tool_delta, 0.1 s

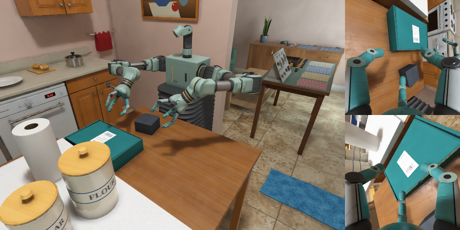R -334 517 979, -39 61 -69, 30 80 53, 89, tips 0 -53 146, 45 26 147, -46 26 147. L -63 492 844, -77 64 -1, -64 -77 0, 89, tips 0 53 147, 45 -26 147, -46 -26 147. Base. Camera 710, -1 50 87, 100 1 0

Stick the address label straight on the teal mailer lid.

R507504472502497498501t500500501i500500500m499500500 L494492482500500500501t500501500i500500500m500500500 B500500500
